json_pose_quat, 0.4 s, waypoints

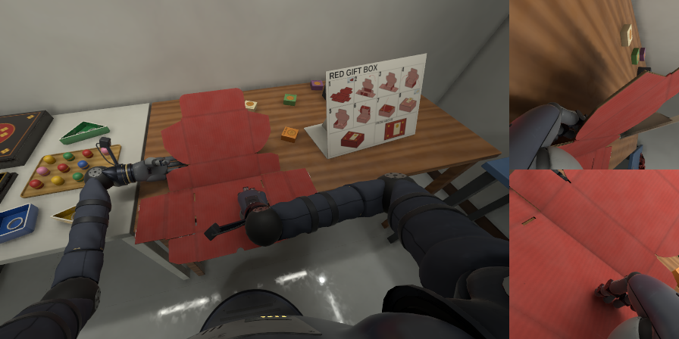R 391 -28 792, 8 1 -100, 99 7 8, 96, tips 15 -11 122, 21 106 124, 4 106 125, -13 107 122, -28 104 102. L 561 160 880, -21 -93 29, -67 35 66, 96, tips 15 12 123, 21 -106 124, 4 -107 125, -13 -107 122, -28 -104 102. Base. Head -9 52. Camera 123 -12 1347, 61 -9 -78, -15 -99 0
{"right": {"position": [0.391, -0.028, 0.792], "rotation": [0.027, 0.680, 0.732, 0.031], "gripper": 0.096, "thumb": [0.015, -0.011, 0.122], "index": [0.021, 0.106, 0.124], "middle": [0.004, 0.106, 0.125], "ring": [-0.013, 0.107, 0.122], "little": [-0.028, 0.104, 0.102]}, "left": {"position": [0.561, 0.160, 0.880], "rotation": [0.768, 0.518, -0.295, 0.234], "gripper": 0.096, "thumb": [0.015, 0.012, 0.123], "index": [0.021, -0.106, 0.124], "middle": [0.004, -0.107, 0.125], "ring": [-0.013, -0.107, 0.122], "little": [-0.028, -0.104, 0.102]}, "base": [0.000, 0.000, 0.000], "head": [-0.150, 0.901]}

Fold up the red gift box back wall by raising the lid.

{"right": {"position": [0.386, -0.028, 0.779], "rotation": [0.011, 0.676, 0.736, 0.013], "gripper": 0.088, "thumb": [0.014, -0.008, 0.123], "middle": [0.006, 0.088, 0.127]}, "left": {"position": [0.531, 0.156, 0.886], "rotation": [0.728, 0.468, -0.408, 0.290], "middle": [0.003, -0.106, 0.125]}, "head": [-0.147, 0.901]}
